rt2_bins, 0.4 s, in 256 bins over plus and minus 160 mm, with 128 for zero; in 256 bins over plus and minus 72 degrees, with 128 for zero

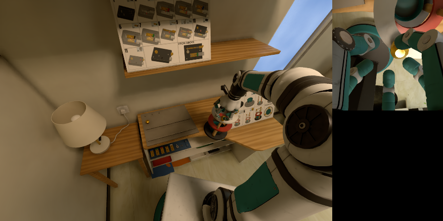R 526 -33 272, 8 1 -100, -56 -83 -5, 43, tips 0 -30 147, 28 -10 147, 18 23 146, -16 25 146, -29 -7 146. Camera 19 202 817, 64 13 -75, 20 -98 0

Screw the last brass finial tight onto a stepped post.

0 118 189 132 108 106 195 176 128 128 128 128 128 128 128 129 128 128 128 128 128 127 128
